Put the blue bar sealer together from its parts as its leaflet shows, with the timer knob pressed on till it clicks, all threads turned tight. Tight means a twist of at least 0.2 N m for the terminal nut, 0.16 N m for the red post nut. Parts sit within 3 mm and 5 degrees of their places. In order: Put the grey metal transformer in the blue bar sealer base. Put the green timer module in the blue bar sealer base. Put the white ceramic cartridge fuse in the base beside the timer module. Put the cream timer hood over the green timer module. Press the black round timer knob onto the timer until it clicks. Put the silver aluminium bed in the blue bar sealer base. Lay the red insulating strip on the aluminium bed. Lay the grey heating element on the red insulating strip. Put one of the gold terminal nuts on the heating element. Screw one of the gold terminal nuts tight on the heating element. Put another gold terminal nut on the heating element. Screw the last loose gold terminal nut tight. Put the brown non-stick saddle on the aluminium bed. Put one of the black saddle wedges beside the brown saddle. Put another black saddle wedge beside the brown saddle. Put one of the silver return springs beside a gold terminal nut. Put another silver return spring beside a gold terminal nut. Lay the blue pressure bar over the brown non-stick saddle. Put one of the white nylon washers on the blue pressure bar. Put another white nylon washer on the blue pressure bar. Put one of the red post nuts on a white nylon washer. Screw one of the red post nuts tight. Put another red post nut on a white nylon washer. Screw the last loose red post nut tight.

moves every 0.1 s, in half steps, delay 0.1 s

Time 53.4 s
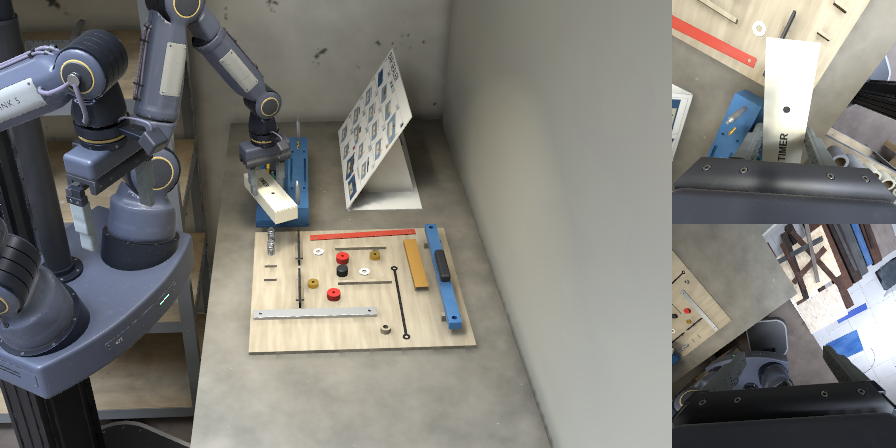C534 R424660480500600500454500411110e355634496 L458760665500600499409500458056e421636641

L483502626502536500500
L495502629502536500500
L511502624502534500500
L522506609502526500500
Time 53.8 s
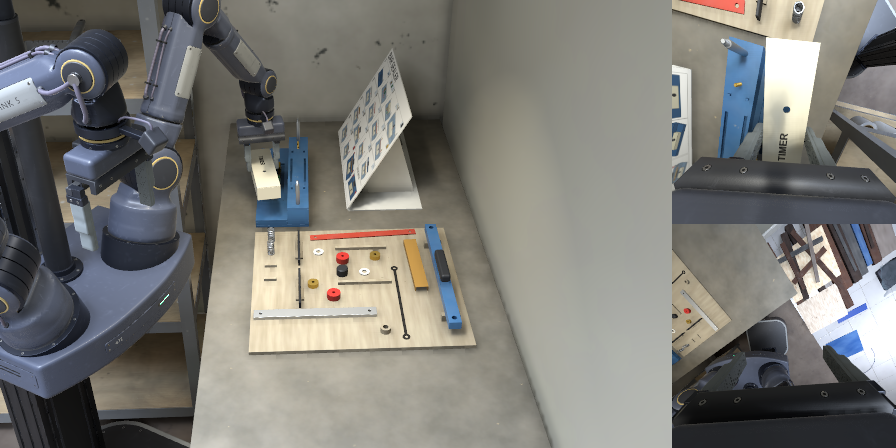C534 R424660480500600500454500411110e355634496 L455760692500600499401500484056e428642649

L524512586502516500500
L516524553500508500500
L505532518
L500536502
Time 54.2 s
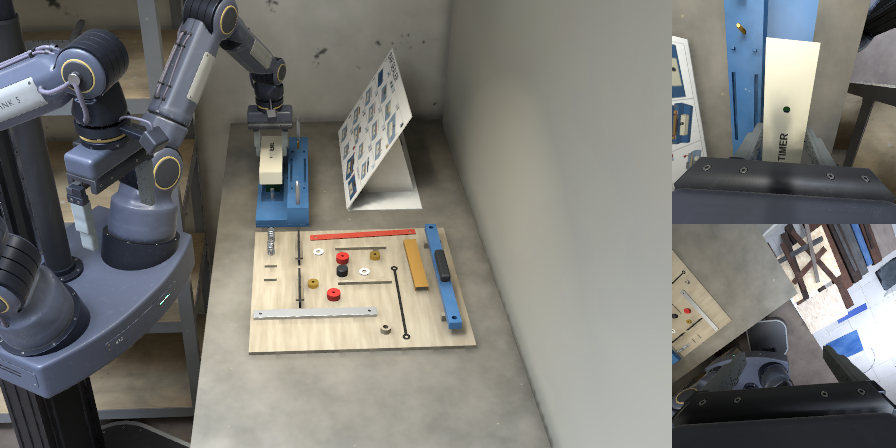C534 R424660481500600500454500411110e355634496 L459763711499600499400499497056e435651660

L498532498
L498520498
hold
L498498498
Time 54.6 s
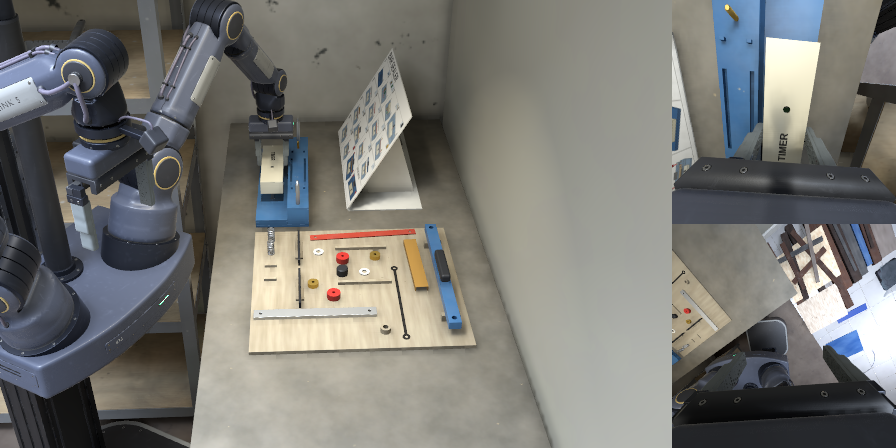C534 R424660480500600500454500411110e355634496 L459770712500600499400500497056e437655663

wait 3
L498496498
L498496496
hold
hold
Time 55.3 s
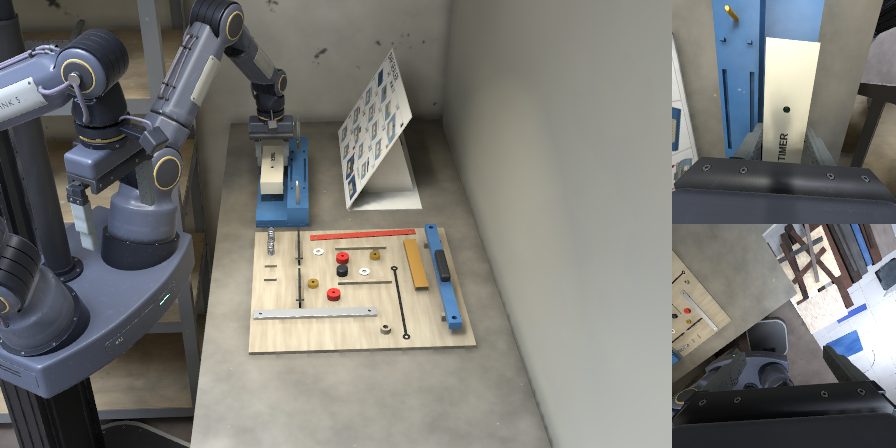C534 R424660480500600500454500411110e355634496 L459770711500600500400500497056e437655662

hold
L498500500
L498504500498502498500
L498508500
L496508500498500498500
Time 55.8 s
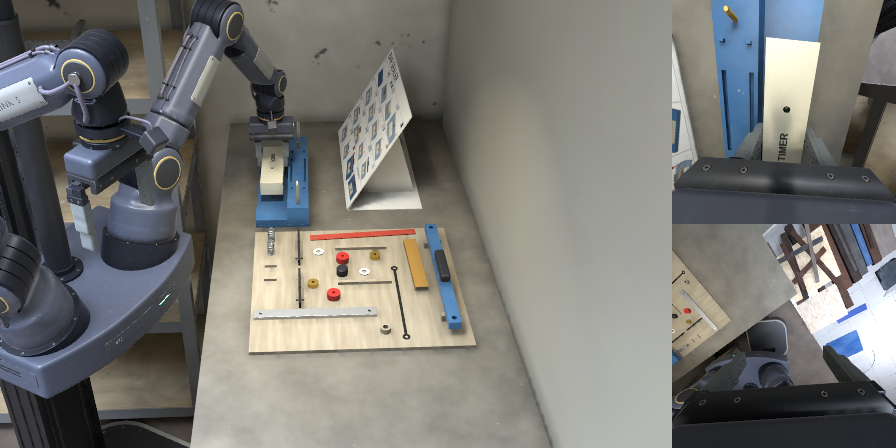C534 R424660480500600500454500411110e355634496 L459771711500600499400500498056e437655663

L498508498498500500500
L498508498
L498508498
L498508500
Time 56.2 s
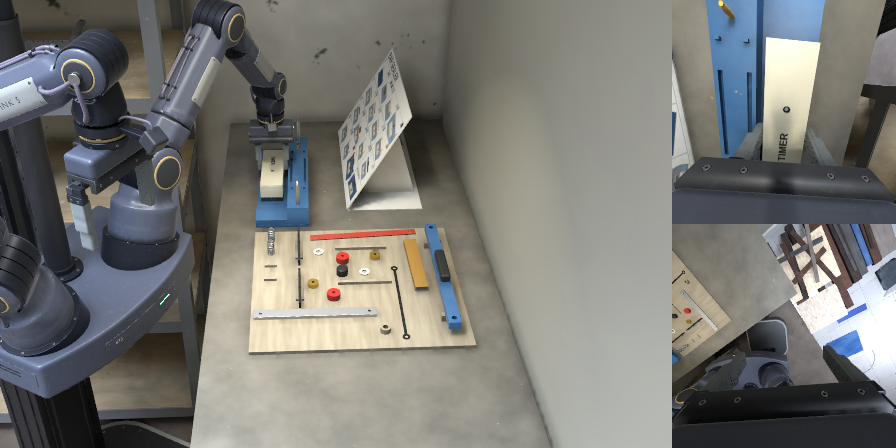C534 R424660480500600500454500411110e355634496 L459773711500600498400500498056e437656664

L498508498
L498508498
L498506500
hold
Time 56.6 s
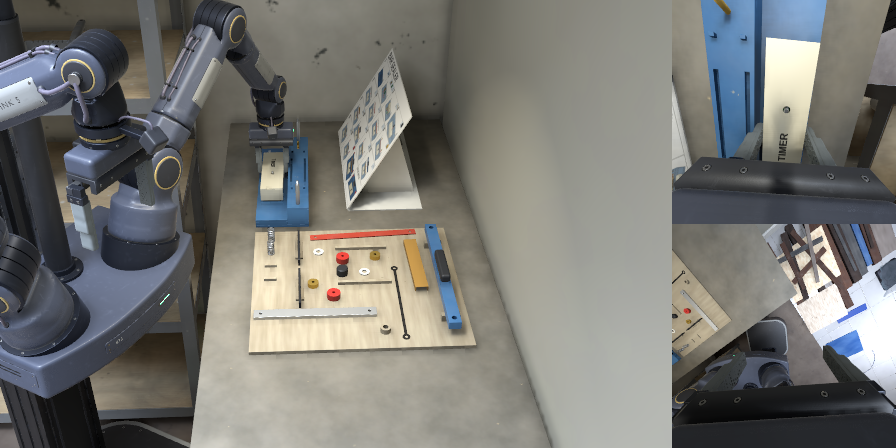C534 R424660480500600500454500411110e355634496 L459775711500600498400500498056e438658665

L498504502
L498506500500500500500
L498506500502500500500
L498510498504500502500
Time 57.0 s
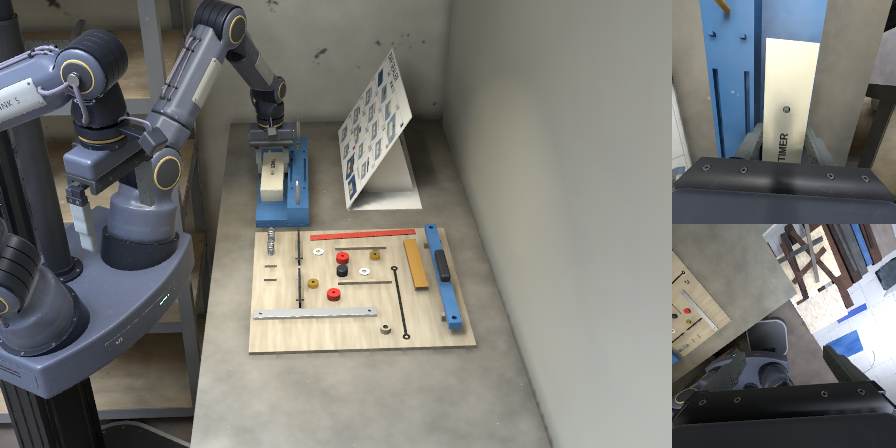C534 R424660480500600500454500411110e355634496 L459776711501600498400501498056e438658665

L498510498504500502500
hold
L498498500498500502500
hold
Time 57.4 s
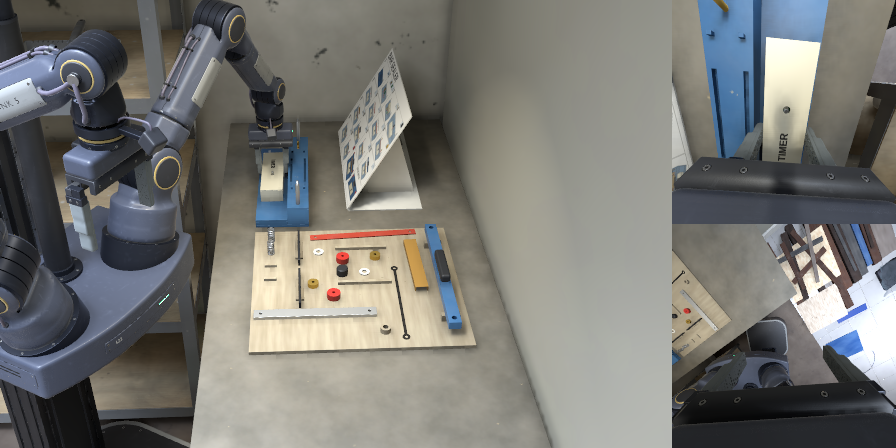C534 R424660480500600500454500411110e355634496 L459776711501600500400501498056e438657665

hold
L498500500
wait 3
L498502500
L498504500
L498506500
L498510500
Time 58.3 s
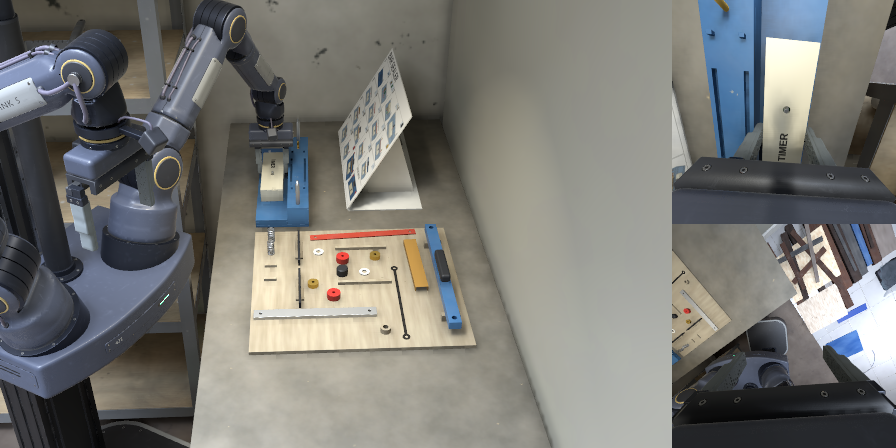C534 R424660480500600500454500411110e355634496 L459776711501600500400501498056e438658665

L498512500
L498514500
hold
hold
